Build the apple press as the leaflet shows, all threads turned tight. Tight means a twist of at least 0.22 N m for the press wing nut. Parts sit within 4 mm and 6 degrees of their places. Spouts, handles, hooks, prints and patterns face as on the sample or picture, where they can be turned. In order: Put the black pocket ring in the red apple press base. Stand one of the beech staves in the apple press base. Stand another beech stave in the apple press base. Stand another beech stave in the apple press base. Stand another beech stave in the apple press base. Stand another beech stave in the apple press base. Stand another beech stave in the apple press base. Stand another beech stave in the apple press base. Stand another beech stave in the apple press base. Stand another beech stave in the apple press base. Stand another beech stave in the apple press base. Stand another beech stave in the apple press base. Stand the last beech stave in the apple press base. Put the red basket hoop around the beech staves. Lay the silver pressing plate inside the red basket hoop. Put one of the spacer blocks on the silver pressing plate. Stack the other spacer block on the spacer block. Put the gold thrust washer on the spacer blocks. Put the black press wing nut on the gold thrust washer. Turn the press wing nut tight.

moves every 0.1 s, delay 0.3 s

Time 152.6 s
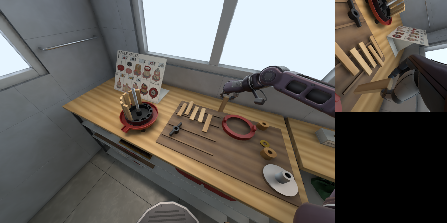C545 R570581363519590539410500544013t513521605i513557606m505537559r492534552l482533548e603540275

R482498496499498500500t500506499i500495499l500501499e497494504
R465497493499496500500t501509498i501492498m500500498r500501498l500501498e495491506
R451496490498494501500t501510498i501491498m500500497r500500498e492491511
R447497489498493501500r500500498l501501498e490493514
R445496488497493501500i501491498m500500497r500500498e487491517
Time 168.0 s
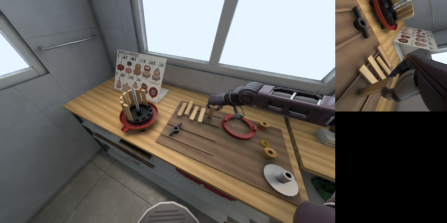C545 R554592356520590538412500547012t513522605i513557605m506536559r492534553l482533548e602539276

hold
hold
hold
R499499499
R489498498499498500500t500506499i500494499m500500499r500501499l501501499
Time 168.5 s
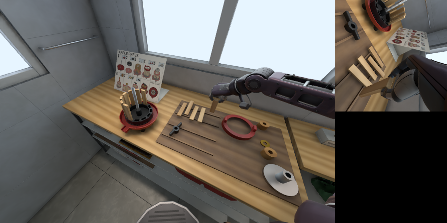C545 R555582357521590538412500547012t513522605i513557605m506536559r492534553l482533548e602536276

R472497495497496500500m500500498
R456496492496493501500r500501498
R447496491495492501500l500500499e483487521
R444496490494491502500
R443495490494491502500
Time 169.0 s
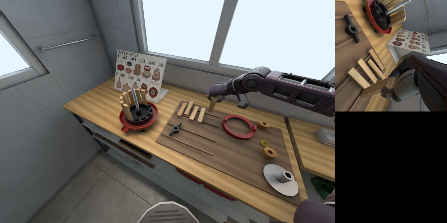C545 R550581357519591537411501545012t512522605i513557606m506536559r492535552l482533547e601535278

R443495489493491502500
R442495490493491501500e469488526
R443495490494491502500e467490525
R443495490494491502500e466493524
R443495490494490502500e464497524
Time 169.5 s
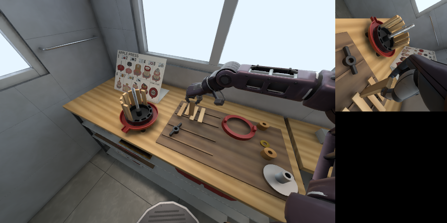C545 R523580352512595530405502531012t512522605i512557606m506536557r492535551l482534546e589530290

R443495491494491502500e462498522
R443495490494491502500e459500521
R443495490494491502500e458502519
R443495490495491502500e456504517
R443495490495491502500e454506515
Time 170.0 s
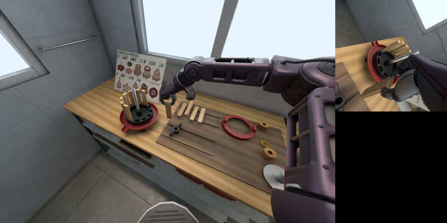C545 R494578347505598520401502515012t512522605i512557606m506536557r492535551l482534546e571527303

R445496493494491502500e452510513
R451497499495492501500e452511510
R464500509497495501500e460512506
R480502519t500507498i501492498e471513504
R494502519500499501500t500508498i501491498m500501499r500500499l500501499e483511503
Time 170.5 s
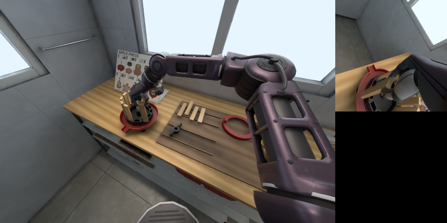C545 R465576342500600510400500499012t512522605i512557606m506536557r492535551l482534546e548529311

R500501511t500509498m500500498r500500498e492506502
Rt500508498l500501498e499501500
Rt500506499i501494499m500500499l500500499
Rr500500501
R499500499499501500500m500500501l501499501
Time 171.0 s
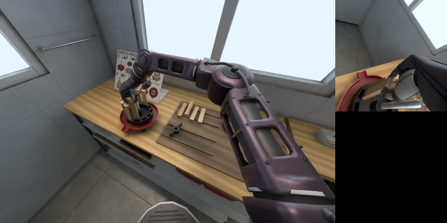C545 R456576349499600506400499493012t512522605i512557605m506537557r492535550l482534545e534534313

R499500500496501499500
R499501500492502499500
R499501499
R499503499
R500504499500500500500
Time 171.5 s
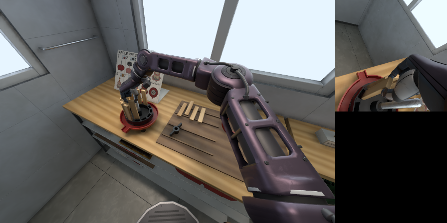C545 R456576349499600505400499494012t512522605i513557606m506537556r492535550l482534545e533534313

R500505499
R500505499
R500506499
R499506499
R499505499
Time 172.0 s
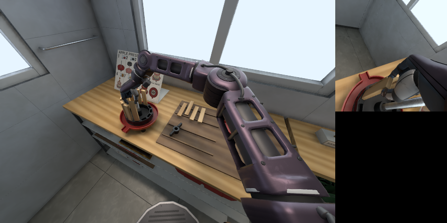C545 R456578349499600499400499495012t512522605i513557606m506537556r492535550l482534545e532536313

R499505499
R500505499
R500505499
R500505499
hold
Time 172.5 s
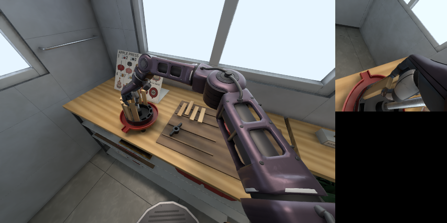C545 R456581349499600499400499495012t512522605i513557606m506537556r492535550l482534545e532538314

R499501499
hold
hold
R495499499500507500500
R491499499500513500500
R489499499500517500500e500486497
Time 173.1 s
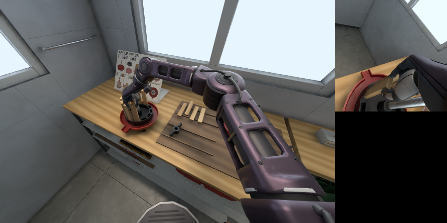C545 R456583349499600499400499495012t512522605i513557606m506537556r492535550l482534545e533539314

R489500499500518500500t502507499i500495499l500500501e497484497
R488500500500518500500e495484496
R488499501500518500500e491484496
R488499502501518500500
R489500503501518500500
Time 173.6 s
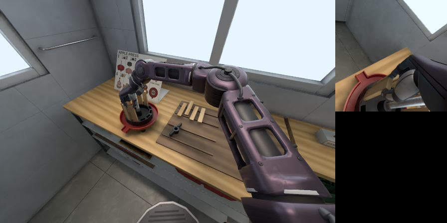C545 R452583349499600499401499517012t511521605i513556606m506537556r492535550l482534546e532535313

R489500503500518500500
R490499503500516500500
R493499502501510500500t503508498
hold
R501500498500497500500
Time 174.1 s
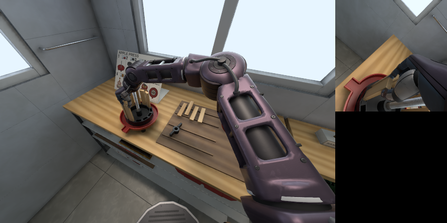C545 R447583351499600499411499546012t511521605i512556606m506537556r492535550l482534546e526527311

R504500498500494500500e509511505
R503499498500495501500
hold
Rt501506499
hold
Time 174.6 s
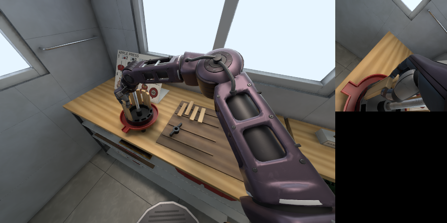C545 R446583351499600500414499551012t512522605i512557606m506537557r492535550l482534546e525527310

hold
hold
R500499499500500499500t500503499i500497499
Rt500500499i500499500
R500498498t500498500i500502500
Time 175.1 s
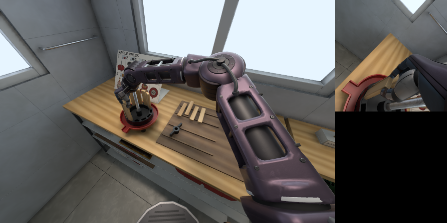C545 R446583351498600500413498549012t513522605i512557606m506537557r492535550l482534546e527528311

R500497498t500496500i500505500
Rt500496500
Rt500497500i500503500m500500501r500500501
Rt500499500m500500502l500500501
Rr500500501
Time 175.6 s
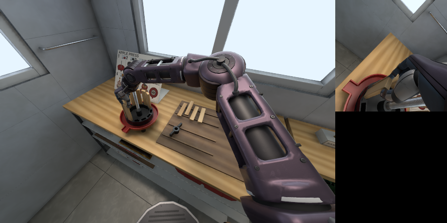C545 R447583351499600500413499549015t513520605i512559606m506537557r492535550l482534546e527527311

hold
hold
R498491496
R499483493
R513479494502500499500i500499500m500500501r500500501l500500501
R530483497504499498500t500501500m500500503r500500502l500499502
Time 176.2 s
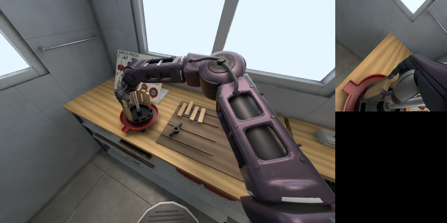C545 R447582351499600500413499549019t512517605i512562606m506537558r492535552l482534547e527527311

R544493501505499497500i500498500e538485496
R550505502505499497500m499500503r500500502l501499502e541489495
R551514503506498497500e542495495
R550517503506498497500e540499494
R549518503506499496500r500499501
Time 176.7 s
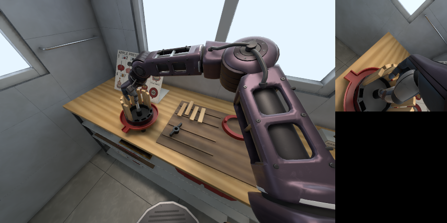C545 R459576350502600505412499548018t513518605i512561606m506536561r492535553l482533549e536521309

R549519502506499496500
R548520502506498496500
R548521503506498496500e535507491
R548521503505499496500e537513490
R548521503505499497500e539520489
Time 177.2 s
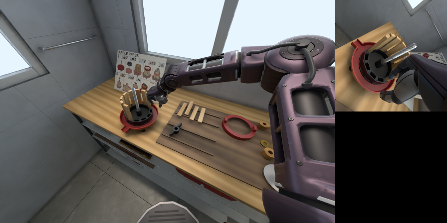C545 R485584352507598516411498546018t513518605i512560606m505536562r492534555l482532550e557519306

R548522503506499497500e539522486
R548521503506499496500e538526484
R548521502506499496500e535524482
R548521503506499496500e533524480
R547520503506498497500e530523479
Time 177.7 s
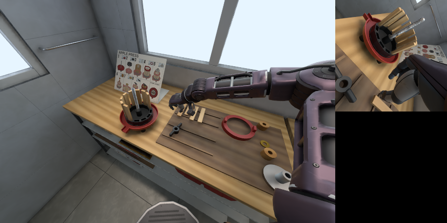C545 R510596354511596527410499543018t513518605i512560606m505536562r492534555l482532550e576528300

R547520503506499497500
R544519502505499497500
R538517502505499497500e518517482
R523509501e511514489
R508503500501500499500
